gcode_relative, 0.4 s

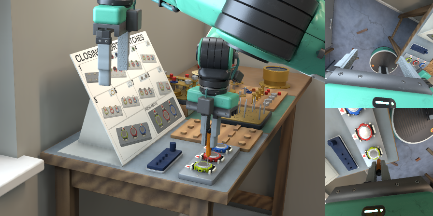R 468 -38 95, 0 0 -100, -93 36 0, 11. L 629 217 309, 0 0 -100, 0 -100 0, 110. Base. Camera 373 1141 545, 17 -94 -30, -98 -19 4

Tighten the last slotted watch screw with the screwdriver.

T1 G91 G1 X1.4 Y-0.3 Z0.1 A-0.3 B-0.6 C45.8 S0.0
